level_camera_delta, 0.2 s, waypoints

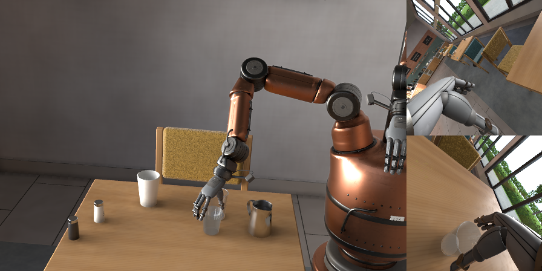R 70 877 1436, 0 100 0, -74 0 -68, 81, tips 13 -10 103, 18 89 104, 3 90 105, -11 90 102. L 495 541 1165, 0 100 0, 32 0 95, 81, tips 13 10 103, 18 -89 104, 3 -89 105, -11 -90 102. Camera 952, 2 39 92, 100 -5 0

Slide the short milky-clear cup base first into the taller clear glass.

R500513500500500500500 L500500500
